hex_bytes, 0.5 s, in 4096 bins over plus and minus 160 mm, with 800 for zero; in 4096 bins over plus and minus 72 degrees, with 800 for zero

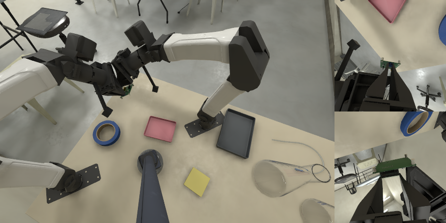R -188 469 378, -86 50 -11, -5 -30 -95, 44. L -179 472 324, 40 83 40, -88 47 -10, 9. Camera 626, 0 89 46, 100 0 0

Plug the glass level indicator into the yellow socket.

81E7F27FD8068048417247F77F67FF8037FB7F7F20
